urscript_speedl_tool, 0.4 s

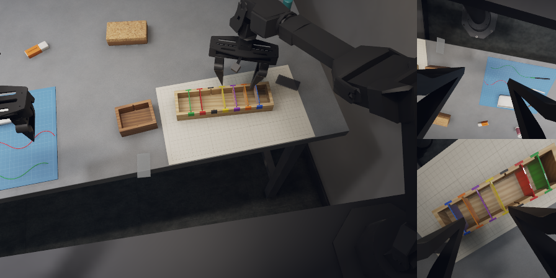R 69 699 487, -9 98 -20, -99 -7 12, 66. L -346 557 270, 4 100 -4, -99 3 -13, 66. Camera 767, 0 90 43, 100 0 0

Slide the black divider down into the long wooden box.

speedl(in_tool([-0.037, -0.078, -0.011, -0.11, 0.26, -1.62]), a=5) # right
rq_move(0) # right
speedl(in_tool([0.000, 0.000, 0.000, 0.00, 0.00, 0.00]), a=5) # left
rq_move(0) # left
